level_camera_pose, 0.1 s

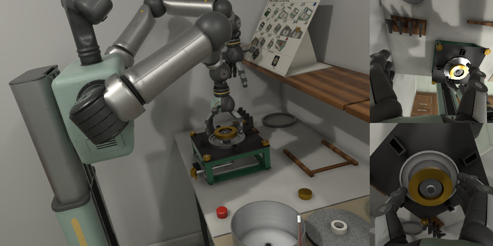R 75 499 1061, -3 100 0, -94 -3 34, 101, tips 0 -60 145, 23 58 147, 0 58 147, -23 58 147. L 164 358 1232, 0 100 0, 22 0 -98, 126, tips 0 87 138, 23 -85 140, 0 -86 140, -23 -85 140. Base. Camera 1448, -7 38 92, 99 17 0
R519625515497600500406497534101t500500500i500500500m500500500r500500500 L541589558500600500522500402126t500500500i500500500m500500500r500500500 B500500500

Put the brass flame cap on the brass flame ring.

R519620515497600500406497534101
